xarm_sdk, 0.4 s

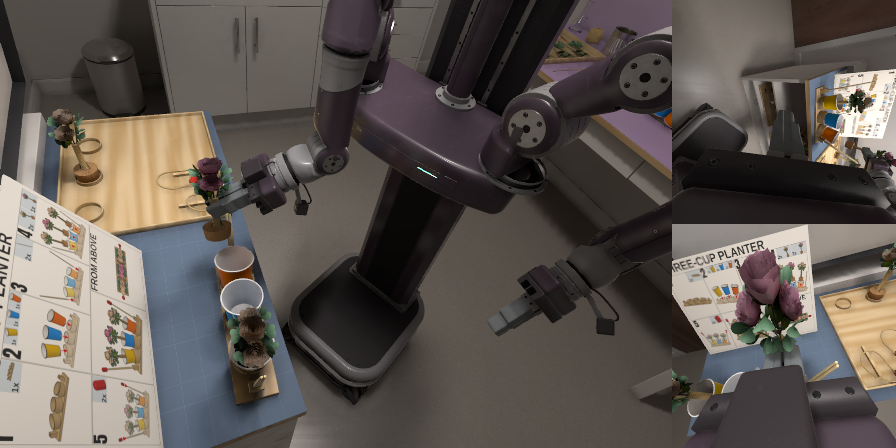R 451 -172 229, 76 -46 -46, -52 -85 0, 7. L 246 327 180, 64 -31 -70, 45 -59 67, 0. Base. Camera 729 242 762, -58 -34 -75, -64 76 15
right.set_servo_cartesian([450.5, -171.6, 229.0, -179.8, -62.3, -31.5])
right.set_gripper_position(62)
left.set_servo_cartesian([246.0, 327.2, 179.8, 136.5, -13.6, 50.1])
left.set_gripper_position(0)
base.move(0.0, 0.0, 0.0)

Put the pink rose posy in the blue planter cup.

right.set_servo_cartesian([452.8, -64.9, 225.5, -179.0, -62.2, -32.3])
right.set_gripper_position(60)
left.set_servo_cartesian([246.0, 327.4, 179.8, 136.4, -13.7, 50.1])
